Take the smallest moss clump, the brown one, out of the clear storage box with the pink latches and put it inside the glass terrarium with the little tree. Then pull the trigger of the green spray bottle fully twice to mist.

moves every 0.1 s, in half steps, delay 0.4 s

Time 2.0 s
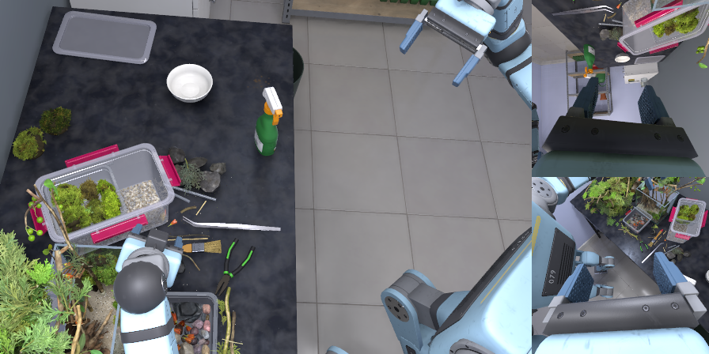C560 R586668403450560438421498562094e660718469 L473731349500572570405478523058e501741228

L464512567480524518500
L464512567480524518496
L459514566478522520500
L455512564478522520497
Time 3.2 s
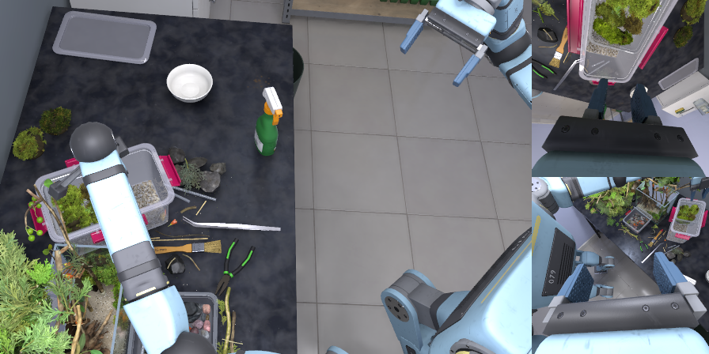C560 R586668403450560438421498562094e660718469 L441745393493595530445472579038e491731293

L476504504497504505497
hold
hold
hold
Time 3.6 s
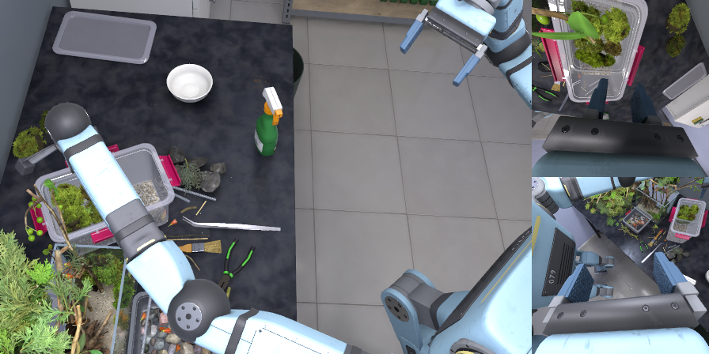C560 R586668403450560438421498562094e660718469 L427749399488597521458476587038e495720312

hold
hold
L500498500
R500504500
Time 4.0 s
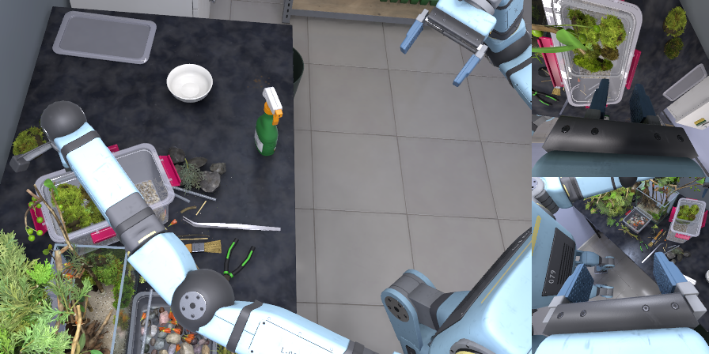C560 R586668403450560438421498562094e660719469 L425749399487597520459476588035e496718316

R500510500e500510500 Le501508502
R500516500e500516500 Le501514504
R500522500e498522501 Le501514504
R500526500e500528500 Le501512502
R500532500e500532500 L500498500e501514504
R500536500e500536500 Le501514504
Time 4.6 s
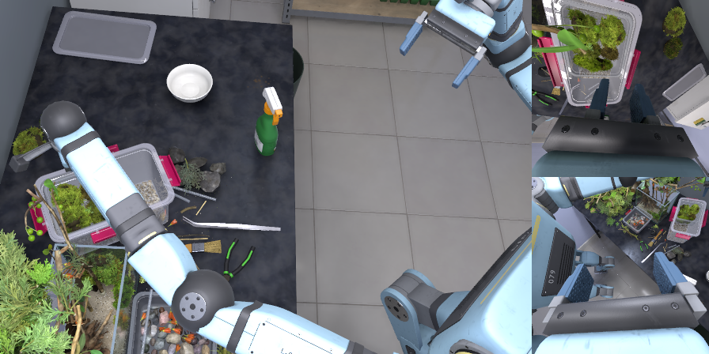C560 R586670403450560438421498562094e660720469 L425749399487597520459476588035e496718316

R500538500e500540500 Le502516506
R500538500e500540500 Le502516506
R500540500e500540500 Le502516508
R500542500e500542500 Le504516507
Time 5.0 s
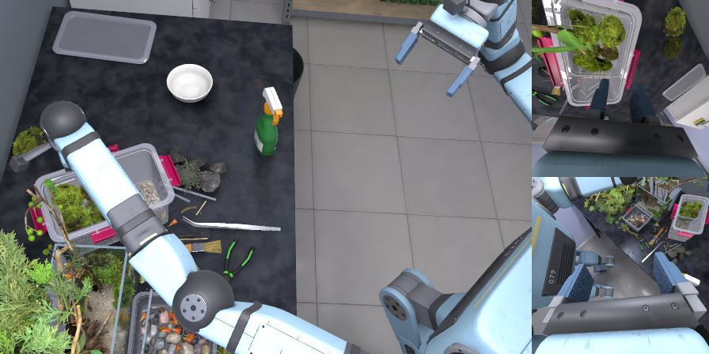C560 R586676403450560438421498562094e660725469 L425749399487597520459476588035e496722316

R500540500e500540500 Le504516509
R500538500e500538500 L500500500e504514507
R500534500e500534500 Le504512507
R500528500e500530500 Le506508507
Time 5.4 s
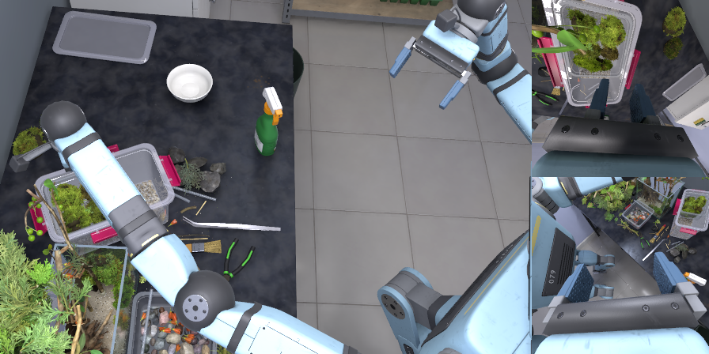C560 R586685403450560438421498562094e660734469 L425749399487597520459476588035e497725318

R500524500e500524500 Le506506507
R500520500e500520500 L500502500e503508505
R500512500e500512500 Le503506503
R500506500
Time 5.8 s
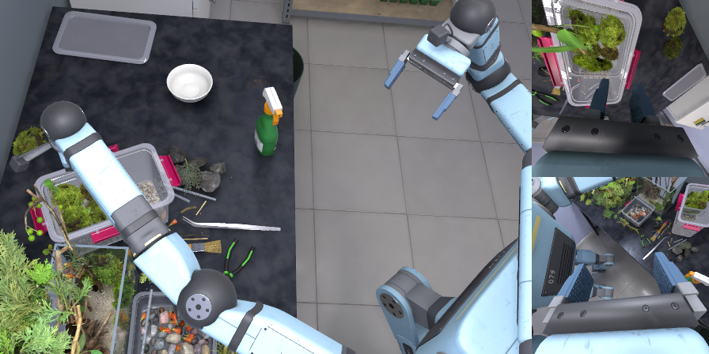C560 R586693403450560438421498562094e660743469 L425749399487597520459476588035e498728320

hold
hold
hold
L501506502502494499500
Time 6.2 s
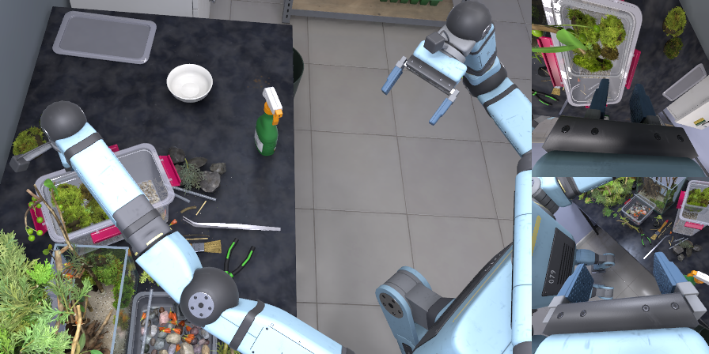C560 R586697403450560438421498562094e660747469 L425749399487597520459476588035e498730321

L503510503503486497503
L503514505503478495500
L504518507505472495500
L506522509505470495500
L504524509505468495504
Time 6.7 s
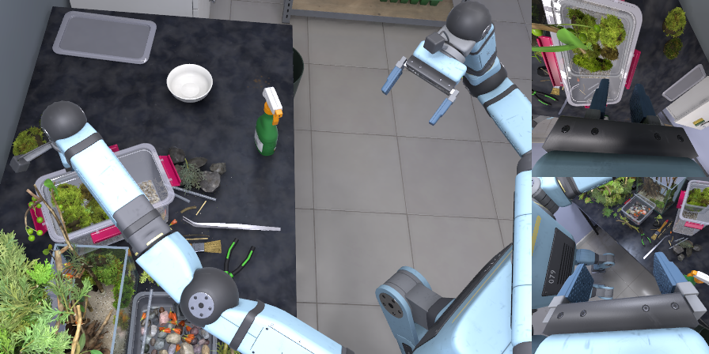C560 R586697403450560438421498562094e660747469 L425749400487597520457476587035e498730321

L504522509507466494500
L506522509506466492500
L506524507506468492500
L504522507507468494500
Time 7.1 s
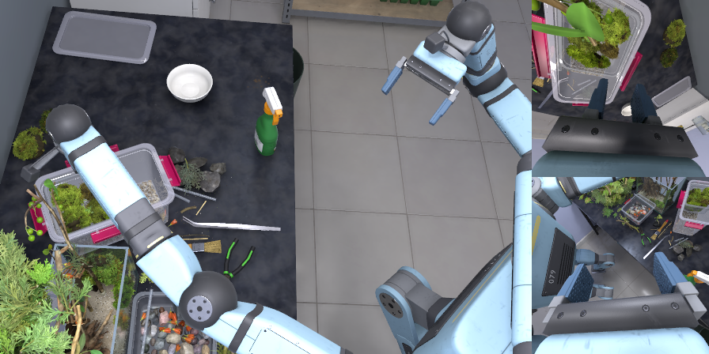C560 R586697403450560438421498562094e660747469 L426753401486597521440475576038e498733320

L502522506507466494500
L501524504507466494504
L501524504507468494500
L501524502506468492500
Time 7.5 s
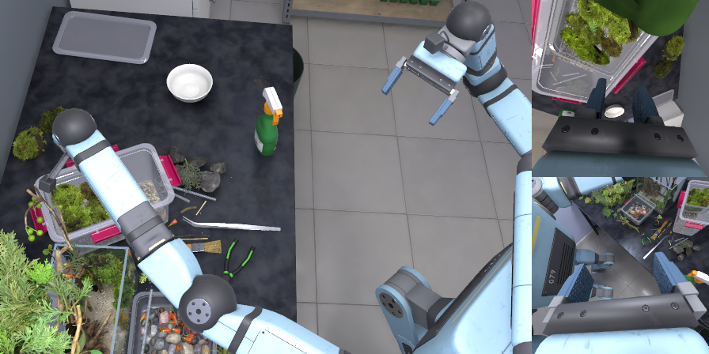C560 R586697403450560438421498562094e660747469 L427758403486597522422476557042e498737320

L500524500504468493500
L500524500505466495500
L498524501507466494500
L497526497507468494503
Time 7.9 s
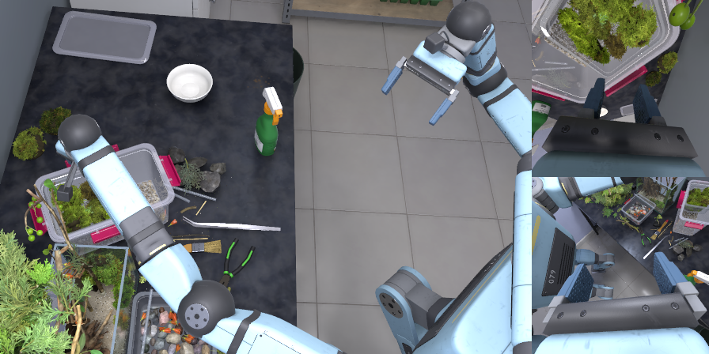C560 R586697403450560438421498562094e660747469 L427763404485596523409477534046e497741319

L497526497506468492500
L496524499506468492500
L498522501505470495500
L499522498505472495500
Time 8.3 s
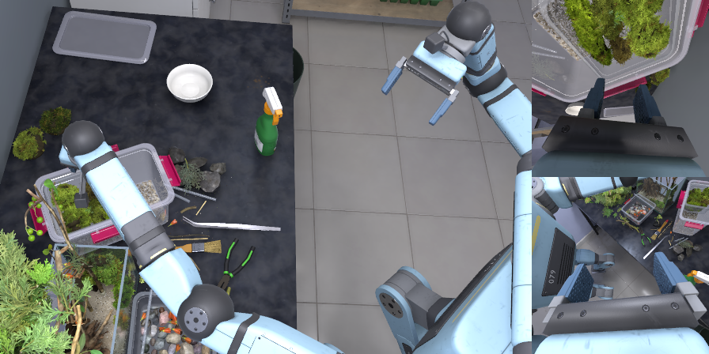C560 R586697403450560438421498562094e660747469 L427768404484596523402481509046e497745318

L497516497503478497500
L498510499503486497500
hold
L500502500500498500500
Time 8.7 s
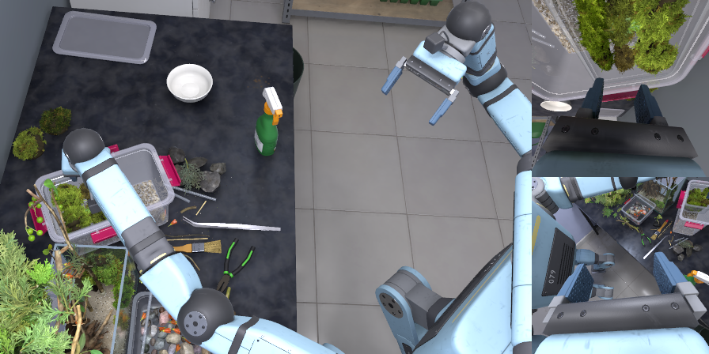C560 R586697403450560438421498562094e660747469 L427774404483596523402487484049e497748317

hold
hold
L498502501501494498460
L496504499501488498460
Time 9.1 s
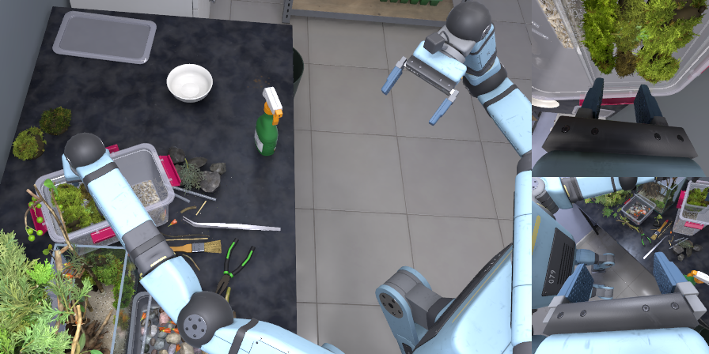C560 R586697403450560438421498562094e660747469 L426776403483596524404490473049e497750316

L494508500501490498460
L494512502502496499470
L492514502
L492516500
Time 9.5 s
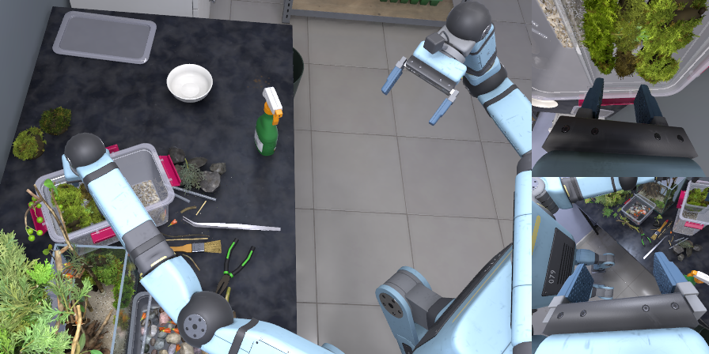C560 R586697403450560438421498562094e660747469 L426776403483596524405490470049e497749317

L492518500
L494518502
L496518501
L499518502
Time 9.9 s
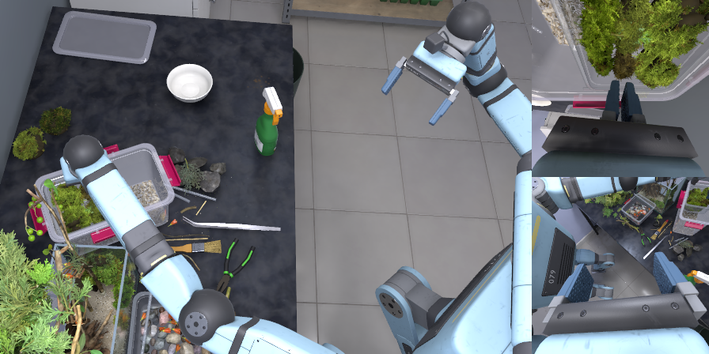C560 R586697403450560438421498562094e660747469 L425779403482596524406491466008e498750318

L500518500
L500516500
L500514500
L500510500
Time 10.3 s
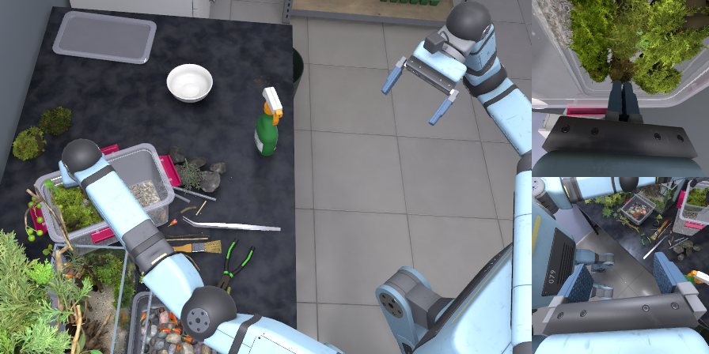C560 R586697403450560438421498562094e660747469 L423783404482595524406491466003e498750319

L500508500
L499506498
L501506498
L501504498
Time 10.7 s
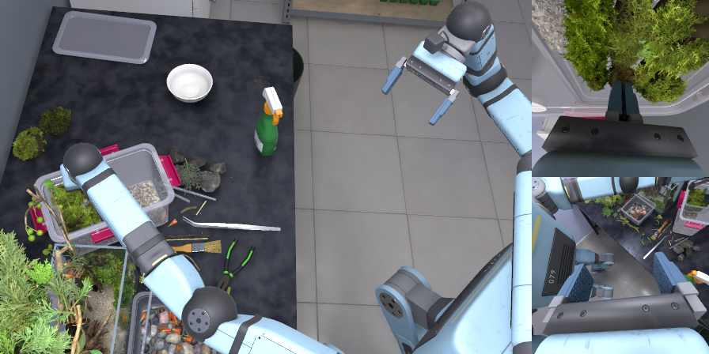C560 R586697403450560438421498562094e660747469 L423786404482596524406491466003e499752319

L501504498500500500497
L501506496
L502506493e499516496
L502504493499500498505e501514496
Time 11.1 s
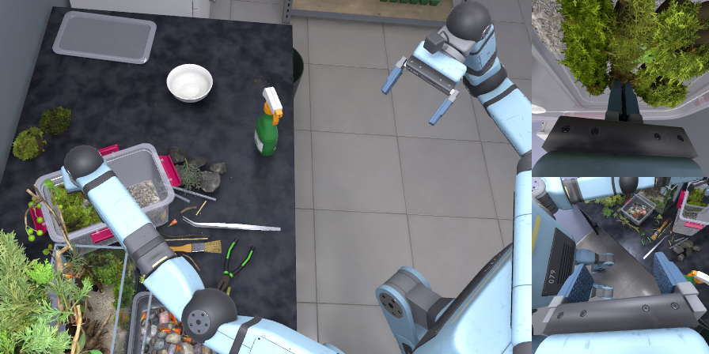C560 R586697403450560438421498562094e660747469 L423788403482595524406491466003e499753319

L501502496e499504496
L501498498
L499492498498500501497
L499486498
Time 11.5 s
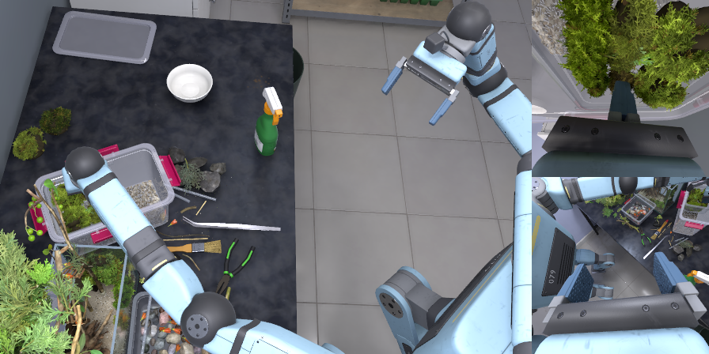C560 R586697403450560438421498562094e660747469 L424788402482595524406491466000e498754317

L501480502
L501476502500500500520
L501476502
L501478502500500500536
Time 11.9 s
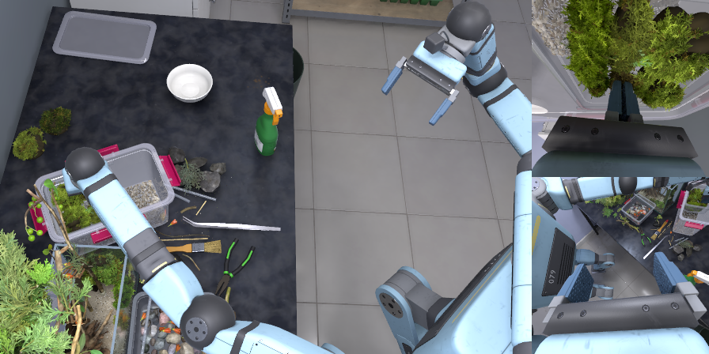C560 R586697403450560438421498562094e660747469 L424787402482596523406491466003e498755317

L503484503
L503490503
hold
hold
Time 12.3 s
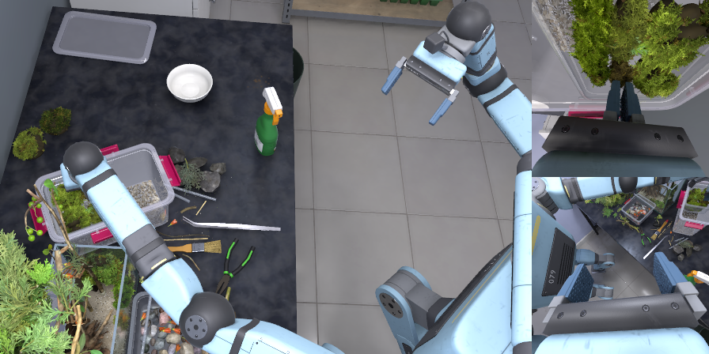C560 R586697403450560438421498562094e660747469 L424782402482596523406491466017e498752317

hold
L498502501500500500470
L498506501
L497508503
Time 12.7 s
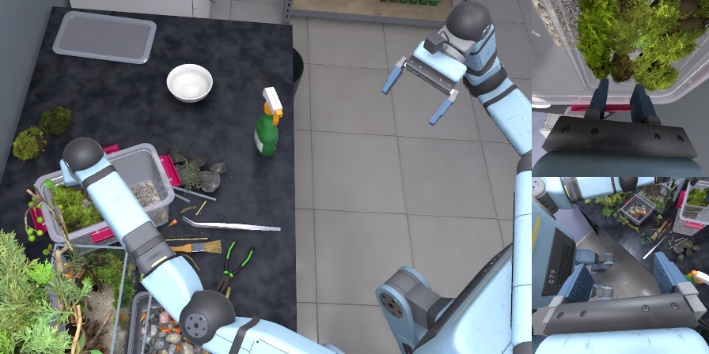C560 R586697403450560438421498562094e660747469 L425780403482596523406491466036e498751317

L495512505
L495512505
L497516505
L499518502
L498518501
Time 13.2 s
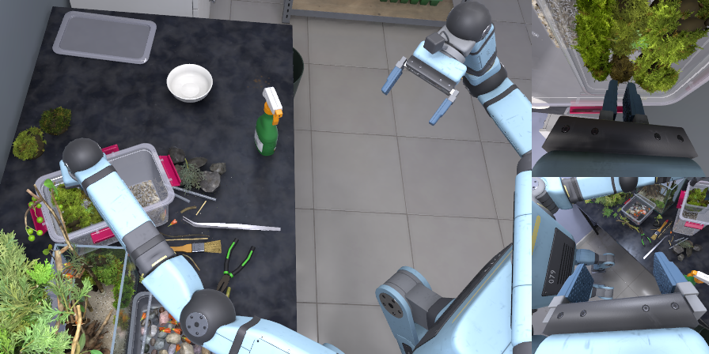C560 R586697403450560438421498562094e660747469 L424781403482596523406491466002e498751318

L498516501
L500516500
L501514498
L501510496
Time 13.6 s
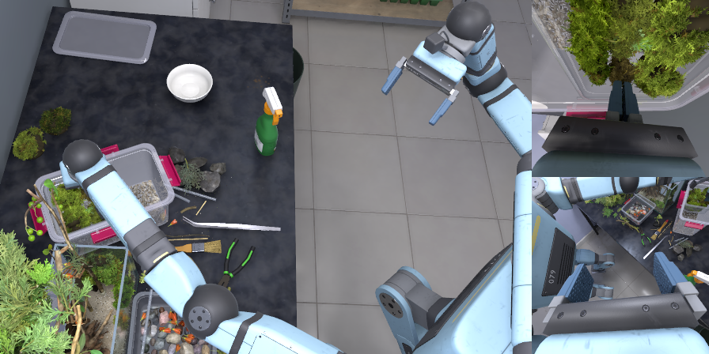C560 R586697403450560438421498562094e660747469 L423784404482596523406491466002e499751320

L502508493
L502506493
L502506491
L504504493
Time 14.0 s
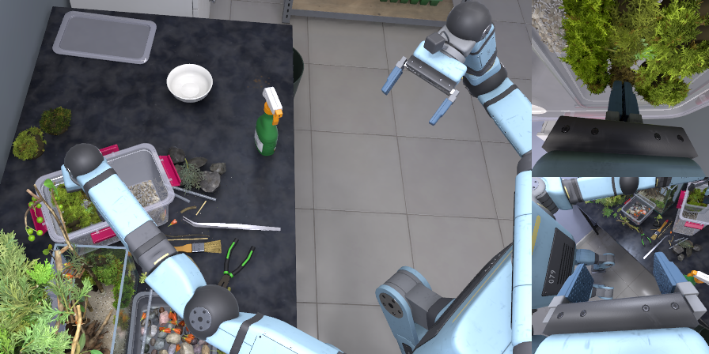C560 R586697403450560438421498562094e660747469 L423787404482596523406491466002e499752320

L504504491
L502504493
L501504496
hold
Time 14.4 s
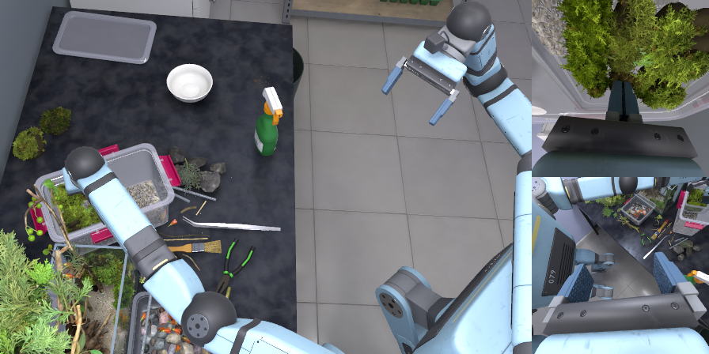C560 R586697403450560438421498562094e660747469 L424788402482596523406491466002e498754317

L499504502
L498504507
L497502511
L495500514
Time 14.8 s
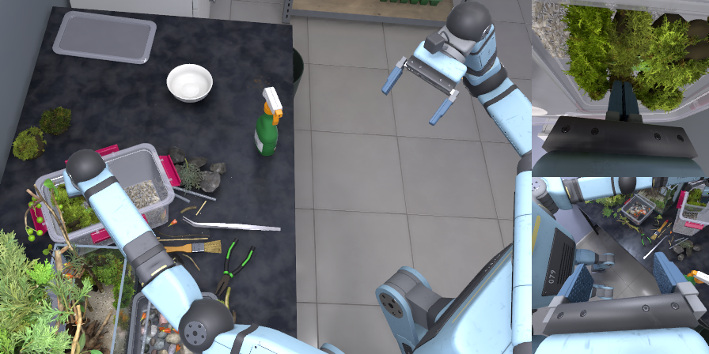C560 R586697403450560438421498562094e660747469 L424788401482596523406491466002e497756315

L495500512
L496500509
L497494505
L499486502
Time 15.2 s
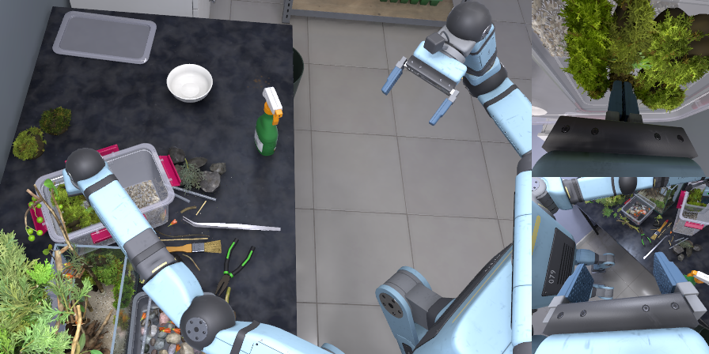C560 R586697403450560438421498562094e660747469 L424788402482596523406491466002e498755317

L500480500
L503474497500500500518
L505474495
L504478493500500500534
